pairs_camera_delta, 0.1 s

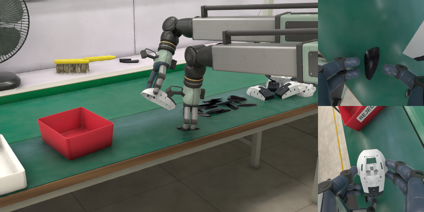R -18 -45 1348, -28 93 -23, -27 16 95, 50, tips 0 -34 145, 12 35 146, -12 33 146. L 92 62 1334, -10 88 46, -4 -47 88, 38, tips 0 28 129, 12 -27 131, -12 -27 131. Camera 1306, -1 -93 -36

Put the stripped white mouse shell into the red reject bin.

R: position x=-2 y=+0 z=-2 rotation rx=+0.3 ry=+0.3 rz=+0.5 grip=-15 thumb thumb_x=+0 thumb_y=+27 thumb_z=-8 index index_x=+0 index_y=-19 index_z=-3 middle middle_x=+0 middle_y=-18 middle_z=-5 | L: position x=-10 y=-38 z=-27 rotation rx=-0.1 ry=-0.5 rz=-0.2 thumb thumb_x=+0 thumb_y=+0 thumb_z=+0 index index_x=+0 index_y=-1 index_z=+0 middle middle_x=+0 middle_y=-1 middle_z=+0
